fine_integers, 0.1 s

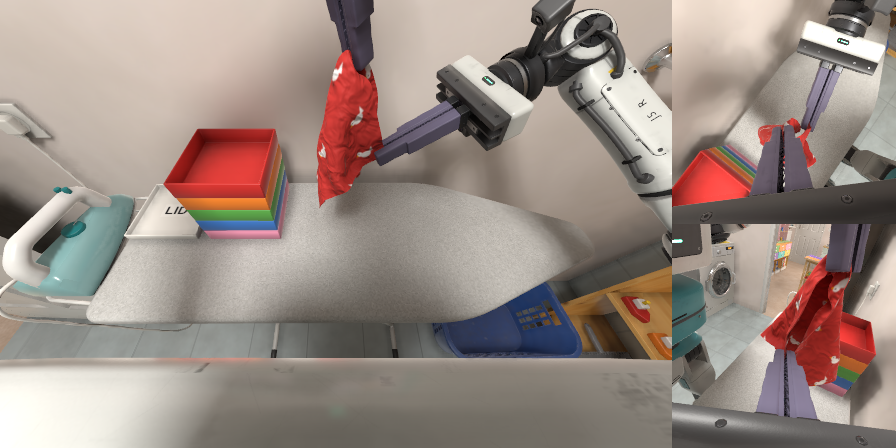R 419 -68 1130, -26 88 -40, 95 31 8, 2. L 439 -24 1249, 24 -25 -94, -72 -70 0, 3. Base. Head 0 55. Camera 142 0 1341, 57 0 -82, 0 -100 0
41937,-6847,112990,-11895,-17286,-8643,187,43931,-2357,124868,27266,-11483,4938,307,0,0,0,8,9588

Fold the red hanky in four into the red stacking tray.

42128,-7041,113008,-12094,-17354,-8560,0,44002,-2210,124772,28267,-9645,4947,597,18,-3,0,-6,9576
